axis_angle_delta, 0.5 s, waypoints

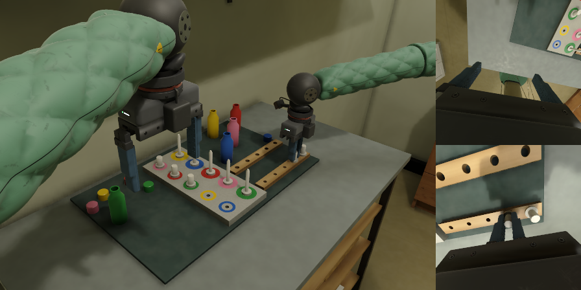R 664 -299 40, 0 0 -100, -1 -100 0, 15. L 596 238 302, 0 0 -100, 0 -100 0, 110. Base. Camera 236 523 610, 57 -64 -51, -74 -67 1

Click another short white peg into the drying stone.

right position: 0.1 0.6 6.0; rotation: -0.89 -0.46 -0.02 0.1; gripper: 0.0
left position: 0.0 0.0 0.0; rotation: -0.96 0.26 0.04 0.1
base: 0.0 0.0 0.0
